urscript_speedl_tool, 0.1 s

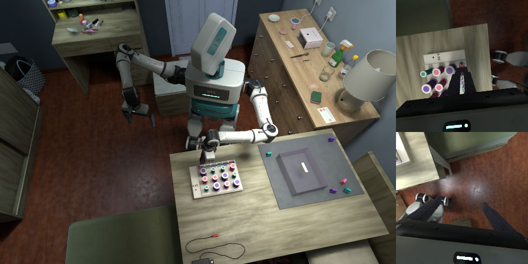R -331 1124 715, 0 100 0, -98 0 22, 128. L 15 1229 530, -18 98 -3, -19 0 98, 11. Base. Camera 1375, -1 86 50, 100 1 0

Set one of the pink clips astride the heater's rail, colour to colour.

speedl(in_tool([0.000, 0.000, 0.000, 0.00, 0.00, 0.00]), a=5) # right
rq_move(0) # right
speedl(in_tool([-0.006, 0.001, 0.072, 0.00, 0.00, 0.00]), a=5) # left
rq_move(254) # left
set_base([0.000, 0.000, 0.00])
